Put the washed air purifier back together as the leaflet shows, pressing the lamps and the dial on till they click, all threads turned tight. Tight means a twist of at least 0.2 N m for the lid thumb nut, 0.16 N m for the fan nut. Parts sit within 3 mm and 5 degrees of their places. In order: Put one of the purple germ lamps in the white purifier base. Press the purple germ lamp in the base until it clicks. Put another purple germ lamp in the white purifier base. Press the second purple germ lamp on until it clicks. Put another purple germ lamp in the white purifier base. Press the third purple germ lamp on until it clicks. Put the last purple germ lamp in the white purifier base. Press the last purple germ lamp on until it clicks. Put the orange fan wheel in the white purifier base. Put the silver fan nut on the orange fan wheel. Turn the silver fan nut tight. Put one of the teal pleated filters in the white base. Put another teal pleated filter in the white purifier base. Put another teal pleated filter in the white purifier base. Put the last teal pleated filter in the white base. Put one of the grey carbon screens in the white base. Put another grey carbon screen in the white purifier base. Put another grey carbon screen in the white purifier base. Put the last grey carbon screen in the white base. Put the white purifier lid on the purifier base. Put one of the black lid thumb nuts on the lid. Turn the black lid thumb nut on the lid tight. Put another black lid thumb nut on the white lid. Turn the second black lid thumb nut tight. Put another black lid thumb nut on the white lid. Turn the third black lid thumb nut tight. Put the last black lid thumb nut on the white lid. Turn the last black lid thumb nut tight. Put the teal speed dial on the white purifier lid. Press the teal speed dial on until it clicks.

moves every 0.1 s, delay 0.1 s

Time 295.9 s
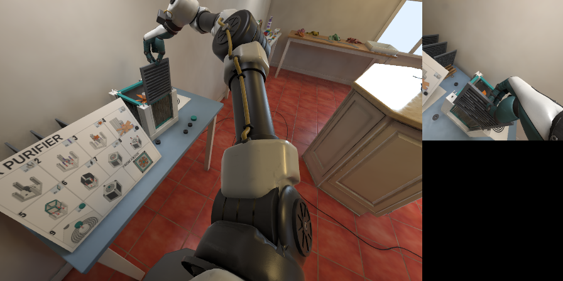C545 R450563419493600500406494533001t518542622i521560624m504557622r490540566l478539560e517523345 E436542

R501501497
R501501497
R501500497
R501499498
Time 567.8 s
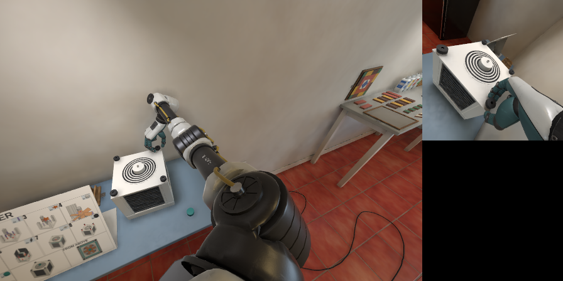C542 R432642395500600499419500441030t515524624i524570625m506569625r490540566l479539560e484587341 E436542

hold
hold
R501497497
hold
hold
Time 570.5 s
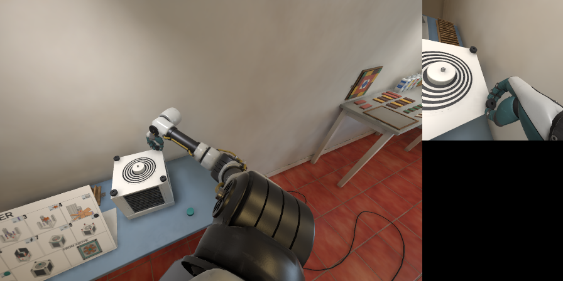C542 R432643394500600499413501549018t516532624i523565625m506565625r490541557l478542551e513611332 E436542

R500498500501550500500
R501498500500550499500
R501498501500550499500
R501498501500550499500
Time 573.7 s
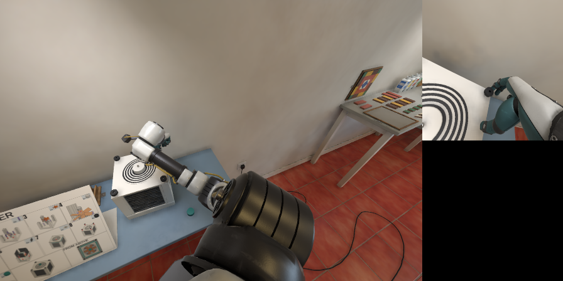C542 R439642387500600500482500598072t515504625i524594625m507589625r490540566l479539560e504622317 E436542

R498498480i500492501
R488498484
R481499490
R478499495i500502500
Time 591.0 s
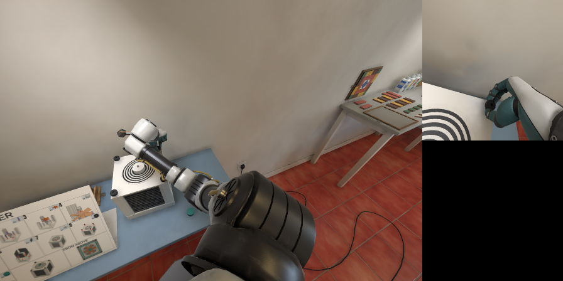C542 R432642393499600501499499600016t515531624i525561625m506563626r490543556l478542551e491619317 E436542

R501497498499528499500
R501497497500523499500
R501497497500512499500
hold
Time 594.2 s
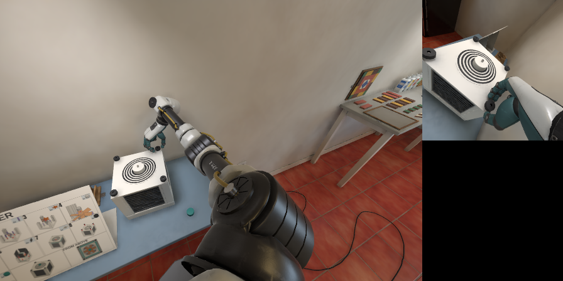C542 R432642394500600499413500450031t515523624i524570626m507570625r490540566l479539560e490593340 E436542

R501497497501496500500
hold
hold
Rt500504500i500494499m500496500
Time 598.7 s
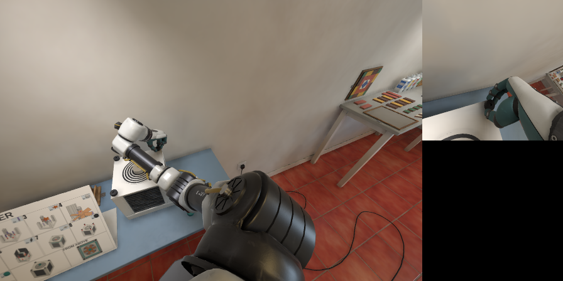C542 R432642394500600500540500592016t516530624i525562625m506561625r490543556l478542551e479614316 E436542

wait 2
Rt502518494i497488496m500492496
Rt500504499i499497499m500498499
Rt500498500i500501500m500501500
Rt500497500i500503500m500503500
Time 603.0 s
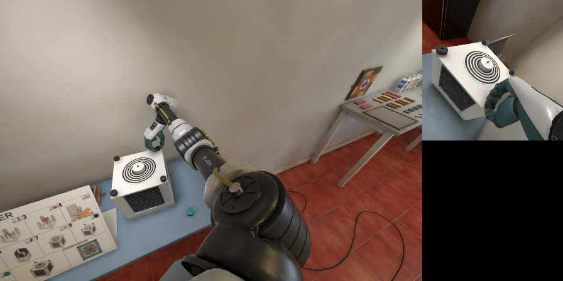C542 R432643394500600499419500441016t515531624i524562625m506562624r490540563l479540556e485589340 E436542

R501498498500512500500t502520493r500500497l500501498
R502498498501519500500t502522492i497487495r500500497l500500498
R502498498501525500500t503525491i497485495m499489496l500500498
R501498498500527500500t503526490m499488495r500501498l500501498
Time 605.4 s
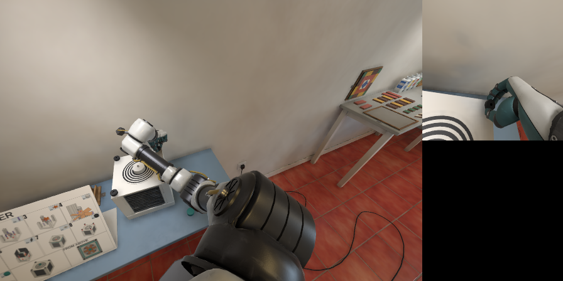C542 R432643394499600500510500599016t515531624i523562626m506561624r490543556l478542551e489618317 E436542

R501497498500526499500
R501497498500517500500
hold
hold
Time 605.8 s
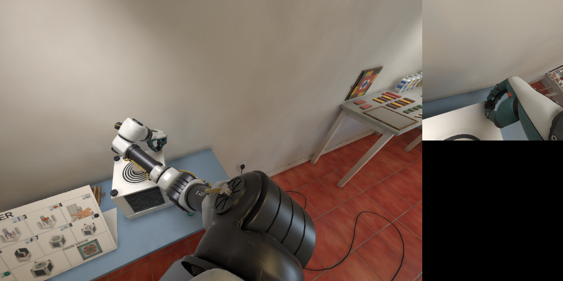C542 R433643394500600500540500592016t515531624i523562626m506561624r490543556l478542551e480614316 E436542

Rt502522492i498487495m500491496
Rt500509498i499495499m500497499
Rt500499500i500501500m500501500
Rt500497500i500503500m500503500
R501498498t500496500i499504500m500505500
Rt500494500i499507499m500507500r500498504l500500502
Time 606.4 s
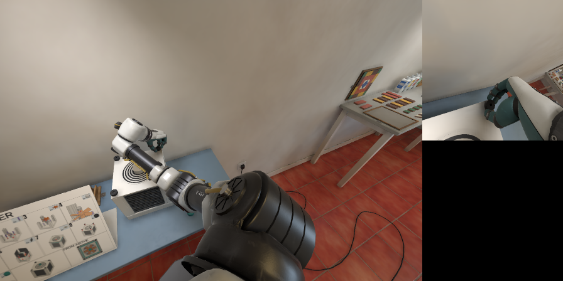C542 R432642394500600500540500592020t515528624i524564626m506563625r490543556l478542551e479614316 E436542

Rt500496500i500505499m500505500r500499504l501498505
Rt500498500r500497504l501497504
R500498499500498500500i501500500m501501500r500499505l501498504
R500498499500482500500r500499505l500500503
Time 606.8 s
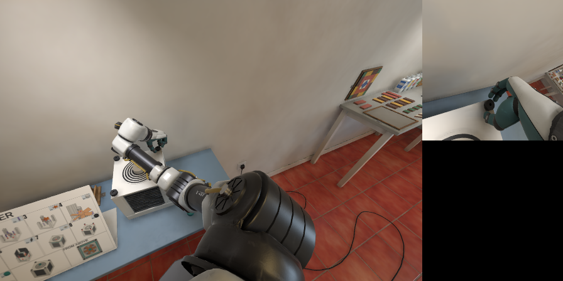C542 R432642394500600500540500592031t515524624i523570625m506569625r490541560l479540555e479614316 E436542

R501498499500462500500r500501503l500500503
R502498499500452500500r500500502
R501498498500450501500
R500498498500449501500r500500501l500499501
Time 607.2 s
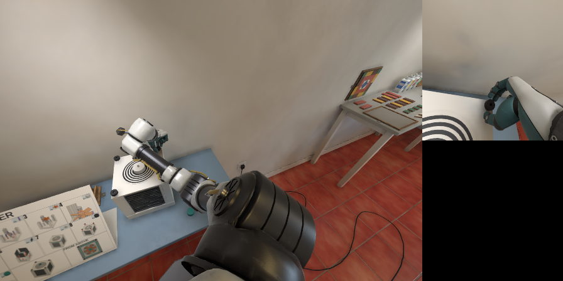C542 R433643394500600499495501600031t515524624i524570625m507570625r490540565l479540559e492618318 E436542

R500498498500449501500
R500497499500449501500
R500497499500450501500
R500497499500453501500
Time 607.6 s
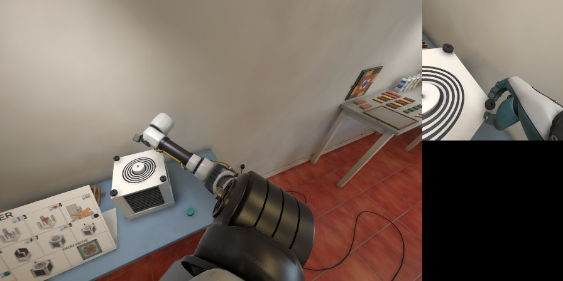C542 R432643394501600499428501569031t515524624i524570625m507570625r490540566l479539560e509614328 E436542

R499497499500456501500
R500497499500456501500
R500498500500456501500
R500498500500459501500
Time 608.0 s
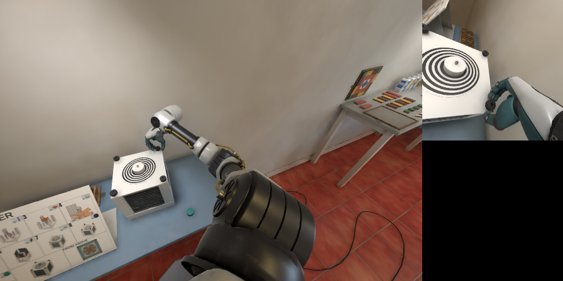C542 R432643394501600500400501509031t515524624i524570625m507570625r490540566l479539560e510605336 E436542

R499498498500467500500
R500497498500473500500
R501497498500476500500
R501497498500479500500
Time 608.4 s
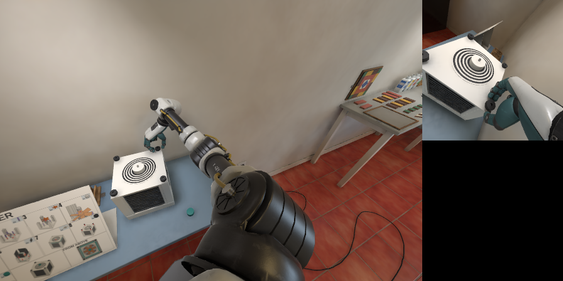C542 R432643394500600500409500458031t515524624i524570625m507570625r490540566l479539560e494596339 E436542

R501498497500487500500
R501498497
hold
hold
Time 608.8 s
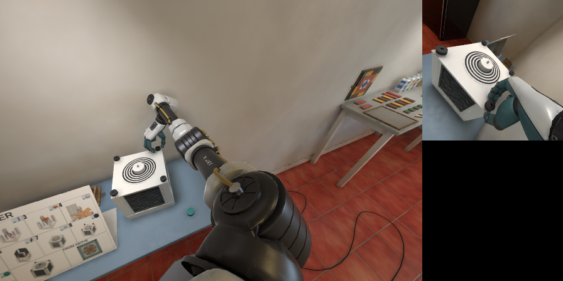C542 R432643394500600499419499441031t515524624i524570625m507570625r490540566l479539560e485588340 E436542

R502498498501500500500
hold
Rt500504500i500496500m500496500
hold
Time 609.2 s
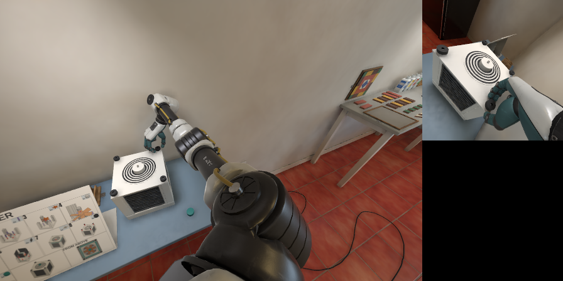C542 R432643394500600500420500441031t515524624i524570625m507570625r490540566l479539560e485589340 E436542

Ri500496500m500496500
Rt500503500i500496500m500496500
R501497497t500503500i500496500m500496500
Rt500503500i500495500m500496500
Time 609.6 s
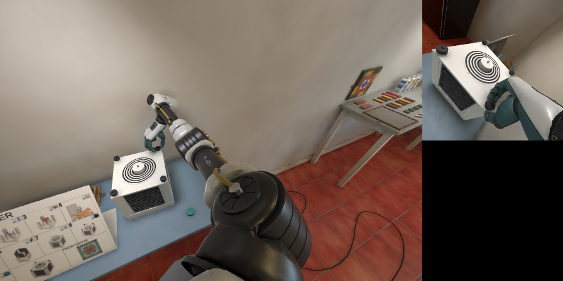C542 R432643394500600500419500441022t515528624i524565625m507565625r490540566l479539560e485589340 E436542

Rt500498500i500495500m500501500
Rt500506499i499497499m500497499
Rt501518494i498493497m499492496r500500497l501501498
Rt502522493i498492496m499490496
Rt502520494i499491497r500500497l501501497
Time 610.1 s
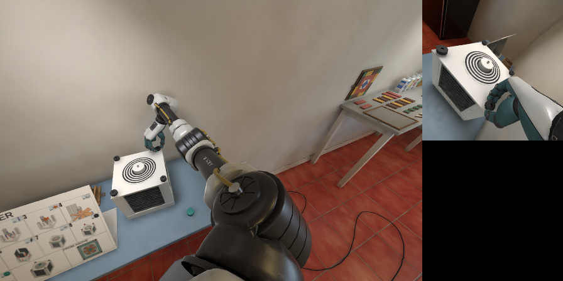C542 R432643394500600500419500441018t515529624i524562625m506563625r490540565l479539559e485589340 E436542

Ri499490497m500490496r500500497
R501497498500504500500t501519494r500500497l500500498
R501498498500510500500r500500497l500500498
R501498498500517500500t501520493i498490497m499489496r500500497l500500498
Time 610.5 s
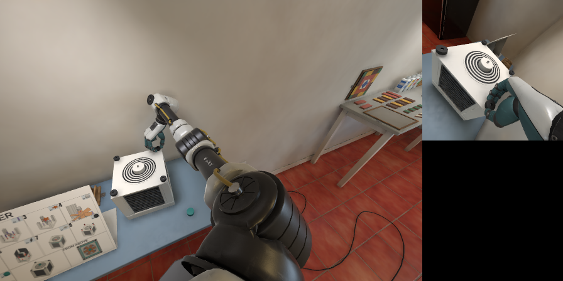C542 R432643394500600500418500443017t516531624i524562625m506563625r490540561l479540556e486590340 E436542

R501498498500523500500t502522492i498489496l500501498
R501498498500526500500t502524491i497488496m499488495r500501497l500501498
R501498498500528500500t503525490i497487495m499486494l500501498
R500498499500529500500t503526490l500501498
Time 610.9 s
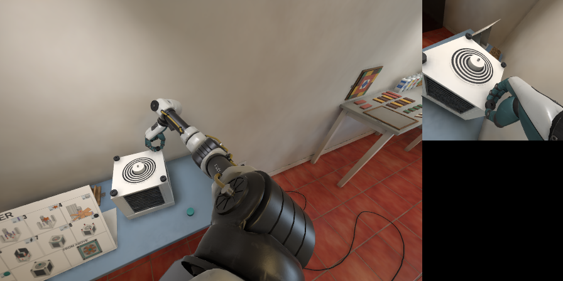C542 R432643394500600500405500470016t515531624i524562625m506563625r490541558l479541553e499600339 E436542

R500497499500528500500i498486495r499501499
R500497499500527500500m500486494
R501498499500528500500
R501497498500524500500t503527489r500502499
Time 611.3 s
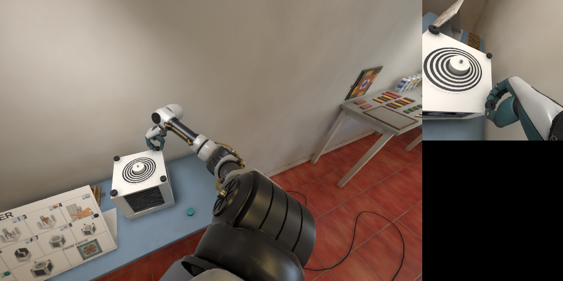C542 R432643394500600499401500511016t515531624i524561625m505563625r490542556l478542551e510606336 E436542

R501497498500516500500
R501498499500511500500
R501497499501510500500
R501497499501509500500
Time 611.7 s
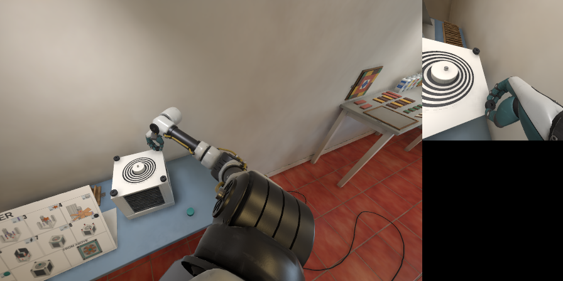C542 R432643394500600499407500538016t515531624i524561625m506563625r490543556l478542551e513609333 E436542

R501497499500509500500
R501497499500514500500
R501498499500522499500
R501497499500522499500
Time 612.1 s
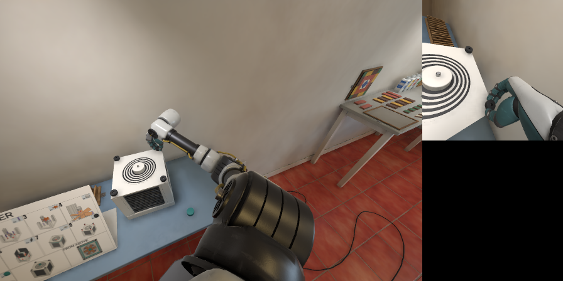C542 R432643394499600500415500552016t515531624i524561625m506563625r490543556l478542551e513611331 E436542

R501497499500516500500
R501498499500511500500
R502497499500509500500
R501497499500509499500
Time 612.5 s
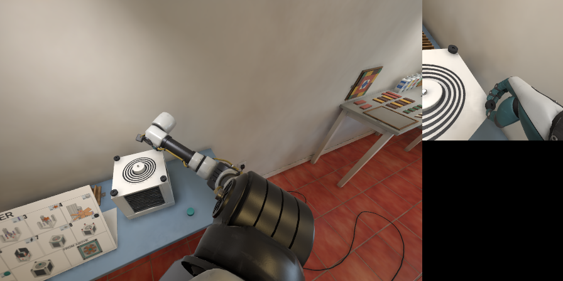C542 R432643394499600499431500572016t512531624i524561625m506564625r490543556l478542551e510615327 E436542

R501497499500509499500t507526490m500485493
R501497499500514500500
R501497499500522500500
R502497499500522499500t509526490
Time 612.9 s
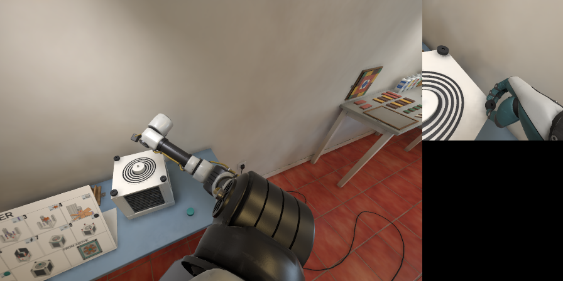C542 R432643394499600499443500582015t511532623i525561625m506563625r490543556l478542551e506617325 E436542

R502497499501516499500
R502497499501511499500
R502497499500510499500t511526490
R501498499500498500500
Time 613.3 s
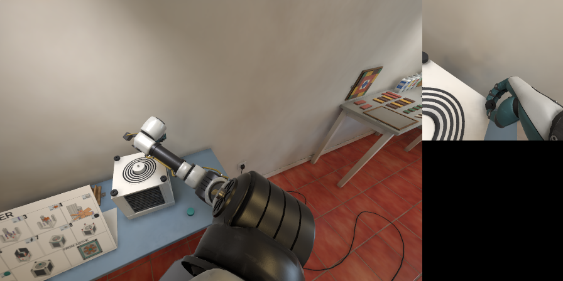C542 R432643394500600500466500594015t511532623i525560625m506564625r490543556l478542551e500619321 E436542

Rt512526490i496487495m499484493
hold
hold
hold
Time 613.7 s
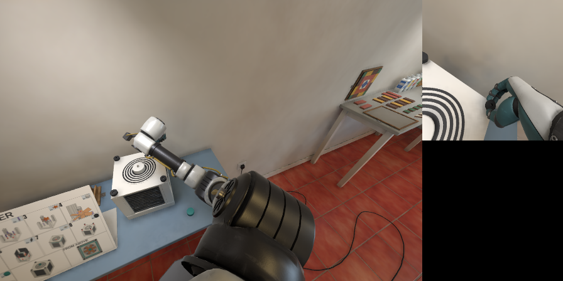C542 R432643394499600500464500593015t512531624i524560625m506563625r490543556l478542551e500619321 E436542

R502498498500510500500t512527489m500485493
R502498498500518500500
R501498498500514500500
hold
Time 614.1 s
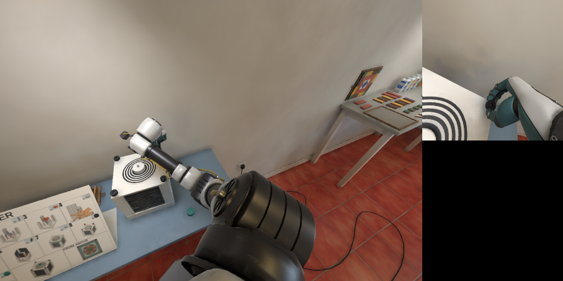C542 R432643393499600500479500598016t513531624i524560625m506564625r490543556l478542551e497619319 E436542

hold
R502498499500507499500
R502498499500513499500
R502498498500510499500
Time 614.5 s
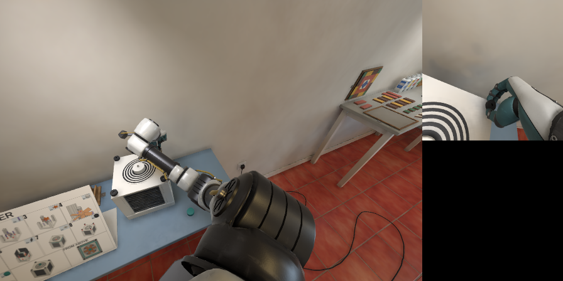C542 R432643394499600500487500599016t513531624i524560625m507564625r490543556l478542551e495619318 E436542

Rt513527489
R502498499500502500500
hold
hold
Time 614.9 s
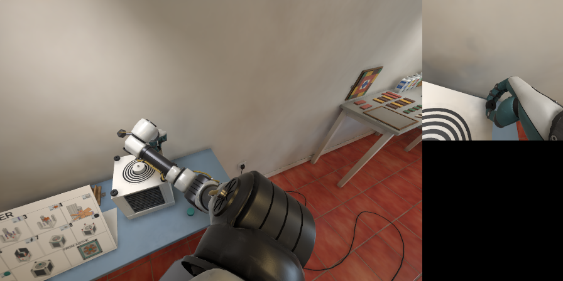C542 R432643394499600500493500600016t513531624i524560625m507564625r490543556l478542551e493619318 E436542

R501498499500500500500
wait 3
Rt512524491i497489496m499485494
Rt505510498i499495499m499494498
Rt500499500i500501500m500501500
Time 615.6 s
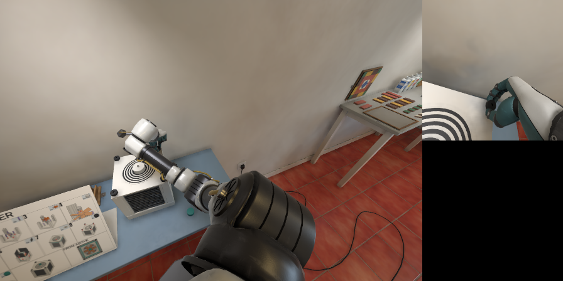C542 R432643394499600500493500600016t514531624i524560625m507564625r490543556l478542551e492619318 E436542

Rt500497500i500503500m500503500
Rt501496500i500505500m501504500
Rt502486500i500515500m500513500r500498504l500499501
Rt501484500i500520499m500513500l501498505
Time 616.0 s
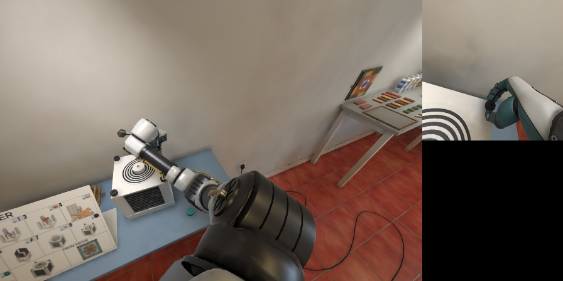C542 R432643394499600500493500600025t514527624i524565625m507568626r490543556l478542551e492619318 E436542

Rt501489500i499514500r500498507l500499504
Ri499505500r500500504l500499503
Ri499499500r500500503l500500502
R500498498r500500502
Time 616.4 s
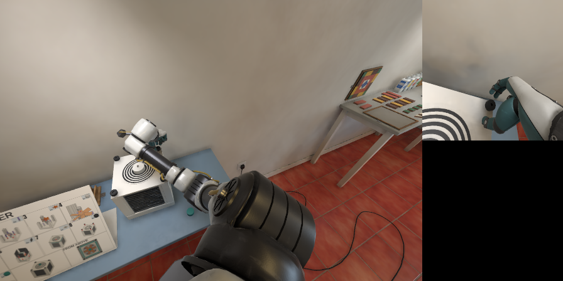C542 R432643394499600500493500600052t515513624i524581625m507580626r490541563l478540556e492619318 E436542

Ri500499500r500500502l500500502
Rr500500502
Rl500500502
Rr500499501
R501493499r500499501l501500501
R502486499
R503477498
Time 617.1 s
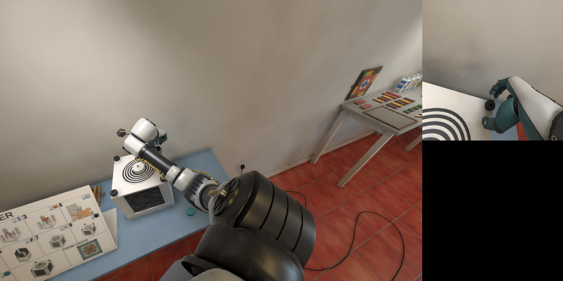C542 R432641394499600500493500600052t515513624i524580625m507580626r490540566l478540559e492619318 E436542

R505470497500499500500
R514478496500496500500
R525494493500492499500
R533512487500489499500
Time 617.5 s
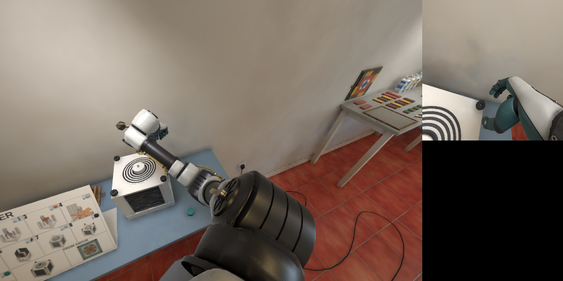C542 R436633393499600500489499599052t515513624i524580625m507580626r490540566l479540559e495617321 E436542

R535522481500486500500
R533527474499485500500
R529528469499485500500
R526529465500485500500
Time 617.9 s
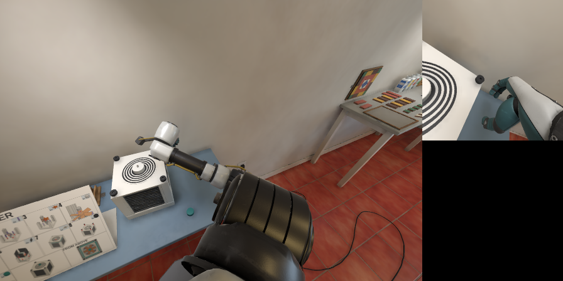C542 R450643384500600500469500595052t515513624i524580625m507580626r490540566l479540559e522618323 E436542

R524529463500485500500
R522528463499485500500
R521528463499485500500
R521528462499486500500
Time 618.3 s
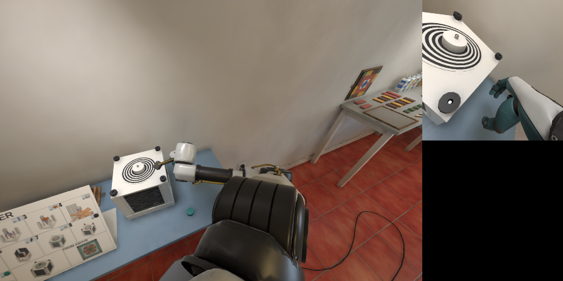C542 R461656369500600500448500585052t515513624i524580625m507580626r490540566l479540559e548610321 E436542

R520527460500486500500
R518526458500486500500
R515524457500486500500
R512524460500487500500
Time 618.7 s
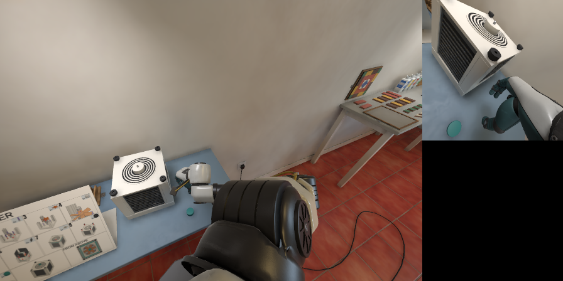C542 R469668351500600500431500573052t515513624i524580625m507580626r490540566l479540559e562607312 E436542

R510526465499488500500
R506522476499491500500
R502517488500494499500
R499509497
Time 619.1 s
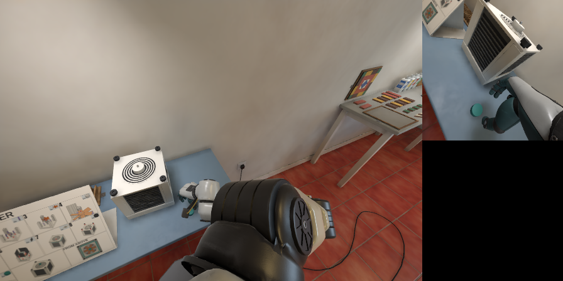C542 R473678339500600500421500561052t515513624i524580625m507580626r490540566l479540559e566613297 E436542

R498502500500499500500
hold
hold
R499499499
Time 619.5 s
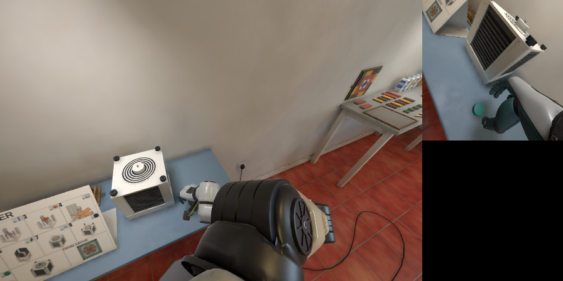C542 R473679338500600500420500559052t515513624i524580625m507580626r490540566l479540559e566614294 E436542

hold
hold
R497500501
hold
hold
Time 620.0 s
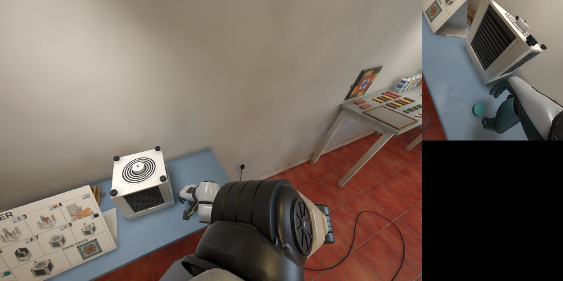C542 R473680339500600500420500559052t515513624i524580625m507580626r490540566l479540559e565614294 E436542

R498499500
hold
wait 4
R499503499
R499509498
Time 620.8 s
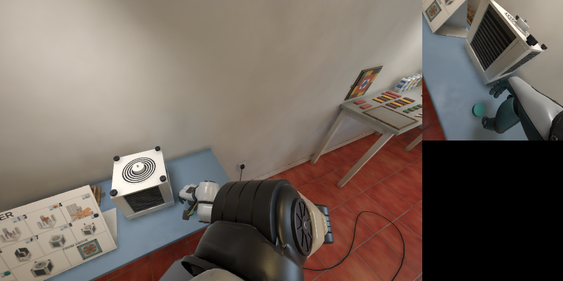C542 R473680339500600500420500559052t515513624i524580625m507580626r490540566l479540559e565615294 E436542

R499515498
R499521499
R499523499
R499522499
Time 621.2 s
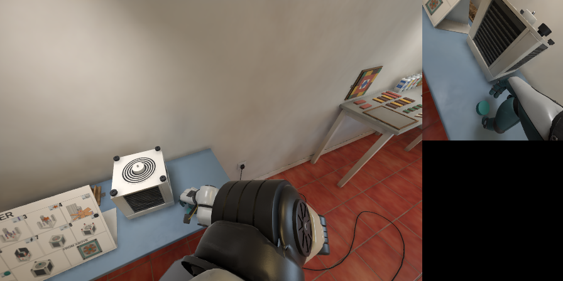C542 R473688338500600500420500559052t515513624i524580625m507580626r490540566l479540559e562619289 E436542

R499517500
R499511500
R499505500
R499501499
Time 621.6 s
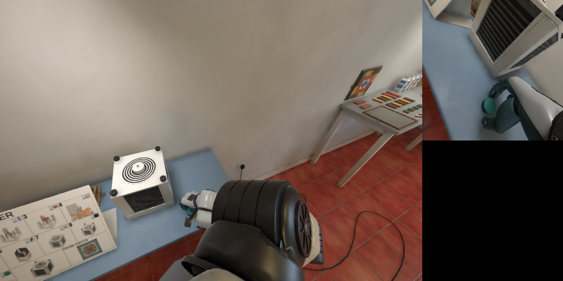C542 R473695338500600500420500559052t515513624i524580625m507580626r490540566l479540559e558622286 E436542

hold
hold
Rt500505500i500495500m500495500
hold
Rt500505500i500495500m500495500
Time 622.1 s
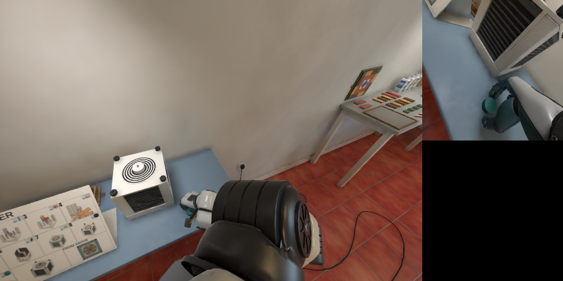C542 R473695338500600500420500559047t515516624i524578625m507577626r490540566l479540559e558622285 E436542

Rt500504500i500495500m500494500
Rt500504500m500495500
Ri500496500m500494500
Rt500504500i500496500m500494500
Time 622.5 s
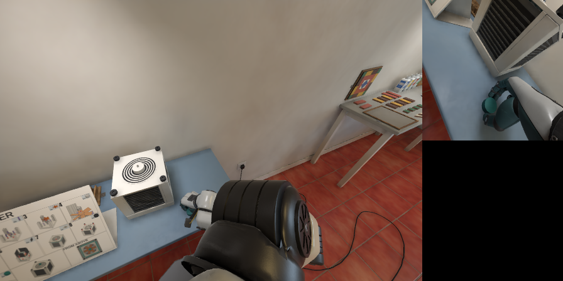C542 R473695338500600500420500559035t515521624i524572625m507571626r490540566l479540559e558622285 E436542

Ri500496500m500494500
Rt500499500i500496500m500499499
Ri500495500
Rt500505499i500499500m500496499
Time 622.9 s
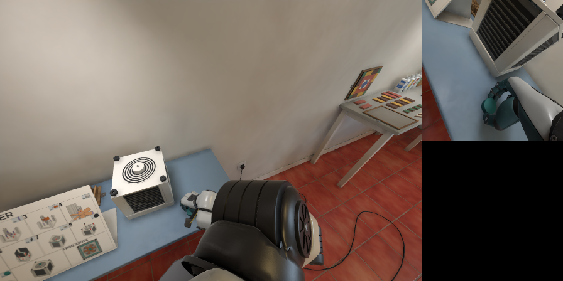C542 R473695338500600500420500559032t515520624i524568625m507567625r490540566l479540559e558622285 E436542

Rt501514497i499497499m499493498r500500498l500500498
Rr500500497
Rt501515498i499495499m500493498r500500497l501500497
Rt501514497i500494498m500492497r500500497
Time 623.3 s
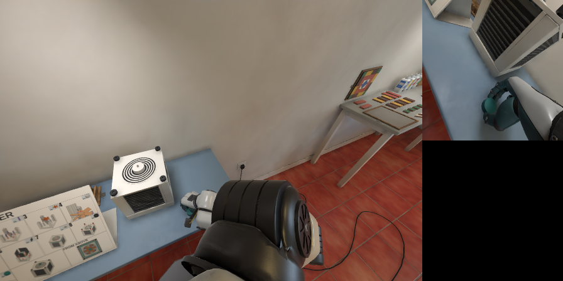C542 R473695338500600500420500559029t515522624i523568625m506566625r490540564l479540557e558622285 E436542

Rr500500497l501501498
Rr500500497l500500498
Ri499495499r500500497l500500498
hold
Rr500501497l500501498
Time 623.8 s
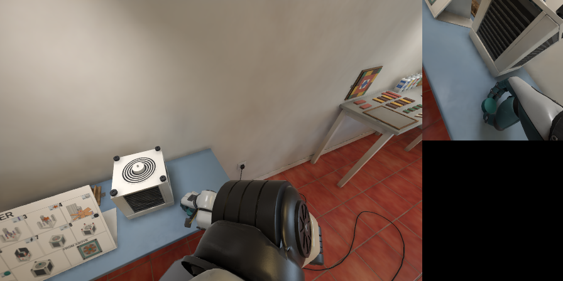C542 R473695338500600500420500559029t515522624i524567625m506566625r490540560l479540554e558622285 E436542

R499498500
R499492500
R499484499500501500500t500514497r499501499l500501499
R496470496500502500500
